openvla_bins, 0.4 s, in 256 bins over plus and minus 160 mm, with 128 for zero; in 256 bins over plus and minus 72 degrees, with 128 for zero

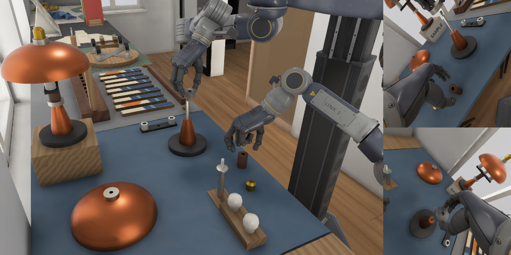R -11 -117 910, -1 86 51, -80 30 -52, 31, tips 16 23 124, 24 72 125, 6 65 124, -10 43 56, -22 42 51. L 154 55 884, 0 86 51, 100 -1 1, 50, tips 15 -15 124, 24 -79 126, 7 -79 125, -10 -40 66, -21 -39 59. Base. Camera 1348, 0 -86 -51

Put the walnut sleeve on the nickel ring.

123 130 135 123 128 126 41 127 129 128 128 128 128 128 129 129 128 128 128 128 128 128 128 141 136 128 128 128 94 128 118 127 128 133 128 128 133 128 128 128 127 128 128 127 128 128 128
